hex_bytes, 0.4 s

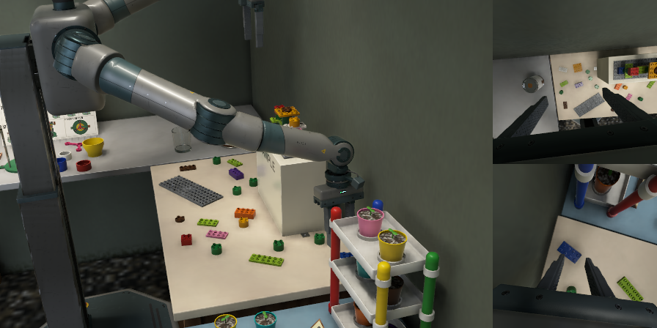R 220 842 1337, 3 99 -10, -94 0 -35, 48. L 6 409 1967, 0 100 0, 28 0 -96, 128. Base. Camera 911, -2 41 91, 100 5 0

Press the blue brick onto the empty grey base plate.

85179F84A8D18431BA9FF800800800800800800000800800800
